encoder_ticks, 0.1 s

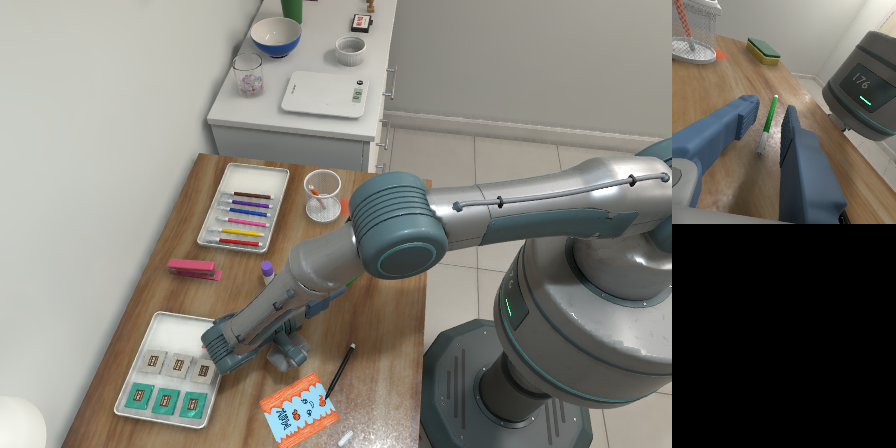R joints -19 80 62 -29 104 -27, 507 41 49, -62 -72 -31, -78 61 15, 32. Torso joints 199. Camera 437 478 867, 10 -58 -81, -99 -16 0
1830,2964,2756,1714,3235,1740,32,199

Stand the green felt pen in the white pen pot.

1832,2971,2749,1713,3235,1739,18,199
